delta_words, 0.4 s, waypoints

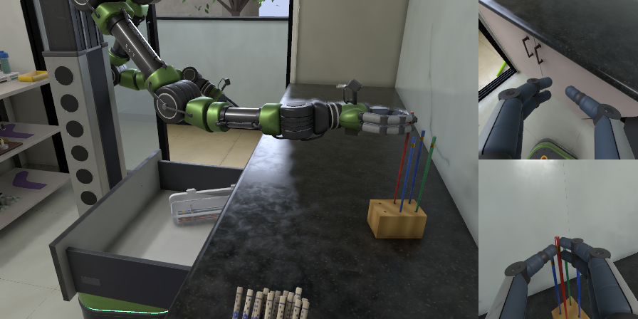R 354 264 760, 83 -7 -55, -55 4 -83, 2, tips 0 -10 145, 12 9 147, -12 9 147. L -12 480 1533, 72 64 27, 35 0 -94, 20, tips 0 20 145, 12 -18 147, -12 -18 147. Base. Camera 727, 0 42 91, 100 1 0

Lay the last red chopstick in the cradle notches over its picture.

R left 54 up 23 away 80 ccw 2 tipright 3 close 2t500508497i500493497m500493497 L right 0 close 1t500500500i500500500m500500500 B500500500
